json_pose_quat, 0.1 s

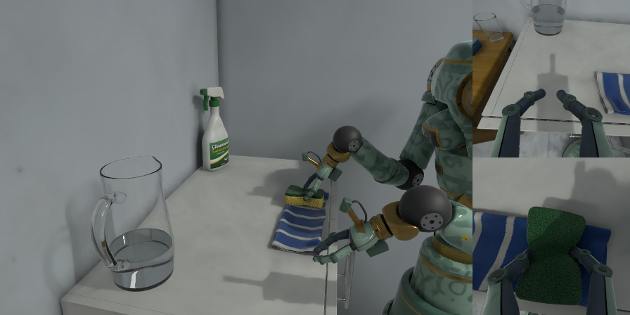R 383 34 32, 53 8 -85, 16 -99 0, 37, tips 0 -24 96, 0 24 97. L 335 367 80, 82 1 -57, 1 -100 0, 12, tips 0 11 97, 0 -11 97. Camera 331 870 415, 26 -91 -33, -96 -27 -1
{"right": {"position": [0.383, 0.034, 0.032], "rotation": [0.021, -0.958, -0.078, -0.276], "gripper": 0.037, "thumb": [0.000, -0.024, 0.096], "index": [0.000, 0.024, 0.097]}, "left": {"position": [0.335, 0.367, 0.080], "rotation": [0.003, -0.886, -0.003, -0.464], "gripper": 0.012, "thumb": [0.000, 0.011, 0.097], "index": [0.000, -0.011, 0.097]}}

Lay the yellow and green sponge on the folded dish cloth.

{"right": {"position": [0.382, 0.035, 0.021], "rotation": [0.022, -0.958, -0.077, -0.276], "gripper": 0.003, "thumb": [0.000, -0.012, 0.094], "index": [0.000, 0.005, 0.092]}, "left": {"thumb": [0.000, 0.011, 0.096], "index": [0.000, -0.012, 0.097]}}
